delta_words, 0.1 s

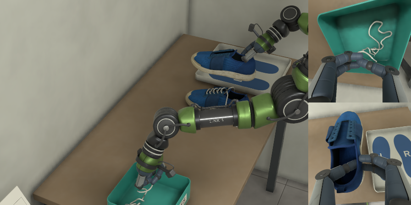R 328 1023 1688, -58 76 30, 46 0 89, 1, tips 0 -9 129, 12 7 130, -12 10 131. L -24 1108 1114, -1 97 24, -65 18 -74, 0, tips 0 2 128, 12 -1 129, -12 -4 131. Base. Camera 1213, -1 59 81, 100 1 0

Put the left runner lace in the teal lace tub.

R right 0 tipaway 0 close 1t500516488i500489493m500486491 L right 1 down 51 tipaway 0t500487488i500509492m500514491 B500500500
